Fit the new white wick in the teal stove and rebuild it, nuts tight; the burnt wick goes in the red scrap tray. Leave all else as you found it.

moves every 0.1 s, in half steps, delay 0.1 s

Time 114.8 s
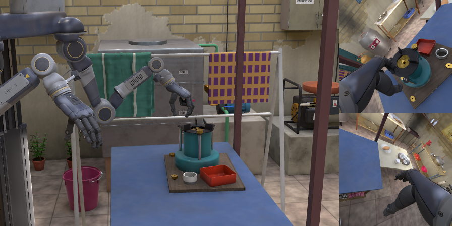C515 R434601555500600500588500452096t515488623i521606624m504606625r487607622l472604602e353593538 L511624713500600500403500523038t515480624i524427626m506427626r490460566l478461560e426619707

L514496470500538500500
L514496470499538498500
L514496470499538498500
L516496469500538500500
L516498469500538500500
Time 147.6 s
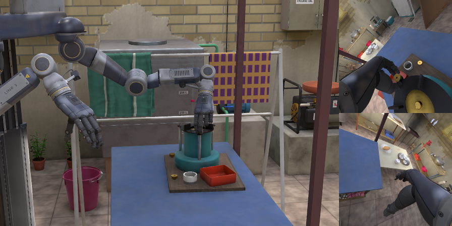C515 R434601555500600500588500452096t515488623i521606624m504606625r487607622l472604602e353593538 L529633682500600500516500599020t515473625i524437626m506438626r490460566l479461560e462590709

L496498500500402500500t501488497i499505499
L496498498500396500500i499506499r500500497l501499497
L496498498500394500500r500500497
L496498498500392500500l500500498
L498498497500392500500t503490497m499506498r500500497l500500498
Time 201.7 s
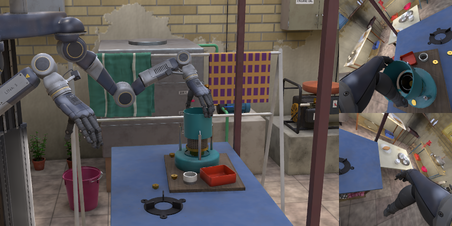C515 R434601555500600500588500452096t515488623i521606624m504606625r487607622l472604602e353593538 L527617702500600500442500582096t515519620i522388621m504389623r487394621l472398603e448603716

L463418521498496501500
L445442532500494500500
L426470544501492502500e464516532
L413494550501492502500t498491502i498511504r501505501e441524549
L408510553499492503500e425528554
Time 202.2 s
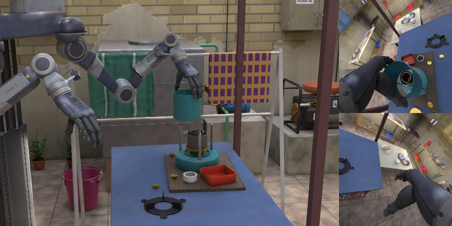C515 R434601555500600500588500452096t515488623i521606624m504606625r487607622l472604602e353593538 L513601711500600500438500578096t514519620i522388621m504390623r488394622l472398603e447600722

L409514555499492503500e419524551
L411516554498492501500e413520546
L410516552498492501500e418520531
L409516550499492503500e430524509
L412520551501492502500e437526495
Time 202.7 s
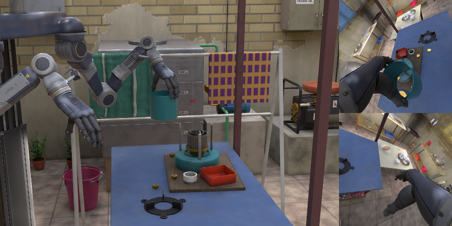C515 R434601555500600500588500452096t515488623i521606624m504606625r487607622l472604602e353593538 L489606725499600500432500573096t515519620i522388621m504390623r488394622l472398603e424607734

L419534548501494502500e435528487
L428552543499494503500e435530475
L448572530t498492502m500509502e454536449
L467588519500496500500e477540427
L484598508e494538419
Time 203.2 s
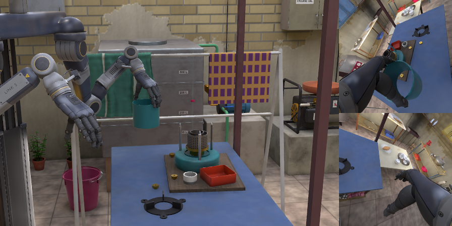C515 R434601555500600500588500452096t515488623i521606624m504606625r487607622l472604602e353593538 L470620736498600499428499569096t515519620i522388621m504390624r488394622l472398603e408616727

L496602500e500530425
L498602501e499520434
L497598502e496514446
L496586500e495510458
L497568499
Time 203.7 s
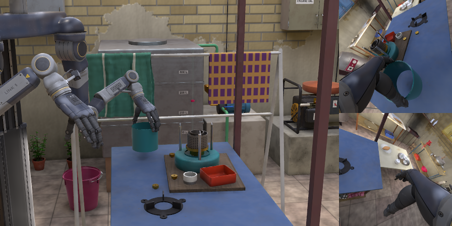C515 R434601555500600500588500452096t515488623i521606624m504606625r487607622l472604602e353593538 L469649737498600499427499569096t516519619i521388621m504390624r488394622l472398603e406623707

L500544500
L498526501t497493502i498508503m501506501r501504501
L498512501t499498501i499503501m500502501r500501500l500499500
Lt500501500i500499500m500499500r500499500
Lt500502499i500498499m500498499r500498499l500498499
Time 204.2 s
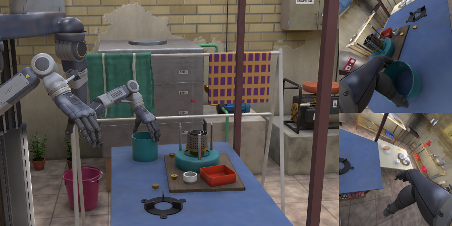C515 R434601555500600500588500452096t515488623i521606624m504606625r487607622l472604602e353593538 L469658737498600499427499569096t516521619i521387621m504389624r487394622l472397603e405624703

Lt500503498i500497498m500497498r500496498l500497499
Lt499503497i500497497m500496497r500495497l500496498
Lt501509493i500490491m500489491r501488492l500486489
Lt500509494i500490492m500489491r500484489
Lt500505495m500490492r500487491l498487488
Lt499502498m500495497l499495495
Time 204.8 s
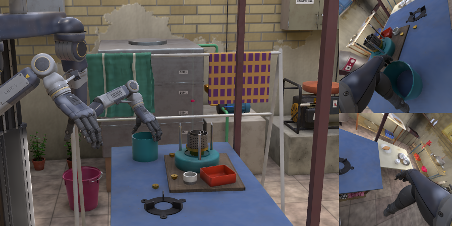C515 R434601555500600500588500452096t515488623i521606624m504606625r487607622l472604602e353593538 L469658737498600500427499569096t516530613i522378613m504379616r488381614l472384594e405624703

Ll499497496
hold
hold
L497476499
L497450499
L498426501
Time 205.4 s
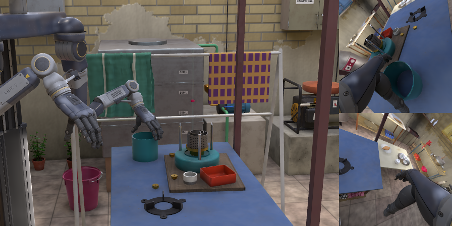C515 R434601555500600500588500452096t515488623i521606624m504606625r487607622l472604602e353593538 L469656737498600500427499569096t515532611i522375611m504374613r487374609l471381590e405624704

L500412500
L512410493500502500500
L527418483t500496503i500505504m500505504r500505504l501505504
L547440470500504500500t500490507i500512509m500513509r500512509l501512510
L566462458500508500500t500487508i500513509m500513509r500513509l500512510
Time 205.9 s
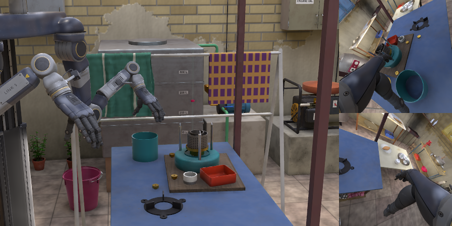C515 R434601555500600500588500452096t515488623i521606624m504606625r487607622l472604602e353593538 L472634735498600500428499569096t515532611i522375612m504375613r487375610l472382592e411622711

L579480453500508500500i500513509m500513508r500513508l499506504
L582488450499508498500i500506503m500506503r500506503l499502501
L583492448499508498500t500497501i500505503m500505502r500505502
L583492448499508498500t500495502r500502501e546478516
L584494449499508498500t500501500i500503501
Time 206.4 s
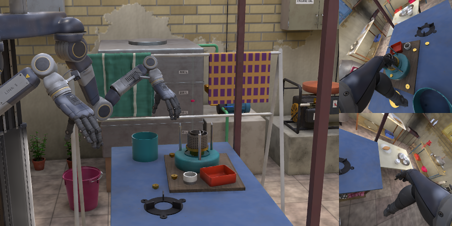C515 R434601555500600500588500452096t515488623i521606624m504606625r487607622l472604602e353593538 L494628722498600500433498574096t515518620i521391622m504391624r487391620l472395601e423617716

L582494450501508497500t500496501i499506502m500503501
L582492450500508496500t500497502i499500500m500500501
L582492450500508496500t500494502i500502501m500501500
L573494454501506497500t500489503i500505502m500502500
L557498464499506498500t500499500i501500500m501500500
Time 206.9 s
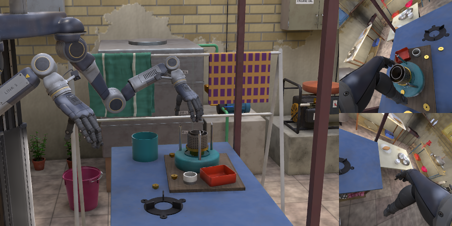C515 R434601555500600500588500452096t515488623i521606624m504606625r487607622l472604602e353593538 L518626708499600500439499580096t515513622i521394624m504393625r488392621l471395601e439609718

L536510478t500503500i500497499m500499500l501501501
L515520490t500506499m500498500
L502514499l501500500
L498504501l500499500
hold
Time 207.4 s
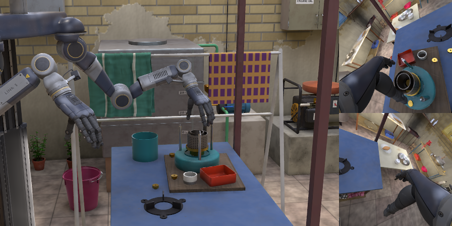C515 R434601555500600500588500452096t515488623i521606624m504606625r487607622l472604602e353593538 L527629702499600500442500581096t515513623i521393624m504393625r488392621l472396602e445605717

hold
hold
L497514499
L497532499502500499500
L498540501
